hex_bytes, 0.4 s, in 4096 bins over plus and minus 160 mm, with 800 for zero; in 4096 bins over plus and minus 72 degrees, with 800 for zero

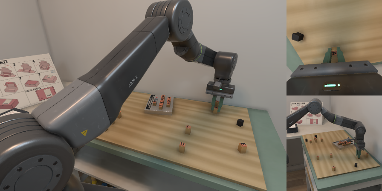R 332 380 678, -3 100 2, -86 -4 51, 17. Camera 423, -2 41 91, 100 4 0

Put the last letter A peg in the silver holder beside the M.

81A89664380980771EFFF
